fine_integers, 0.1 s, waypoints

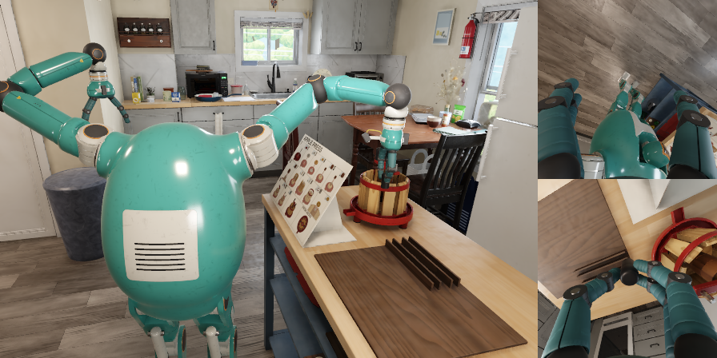R 20 -615 241, 0 0 -100, 99 -13 0, 16, tips 0 -16 145, 12 16 147, -12 17 146. L 323 324 338, 0 0 -100, 64 -77 0, 126, tips 0 75 145, 12 -74 147, -12 -74 147. Base. Camera -942 -246 605, 93 -2 -36, -2 -100 1
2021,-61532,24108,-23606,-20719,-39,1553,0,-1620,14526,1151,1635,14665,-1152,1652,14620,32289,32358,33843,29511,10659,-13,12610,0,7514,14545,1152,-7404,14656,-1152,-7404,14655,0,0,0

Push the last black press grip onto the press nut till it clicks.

8172,-65377,26749,-23786,-20513,-39,152,0,-533,14125,1152,759,14381,-1152,762,14322,32251,32346,33876,29507,10661,-16,12610,0,7514,14544,1152,-7403,14656,-1151,-7404,14655,31,25,3
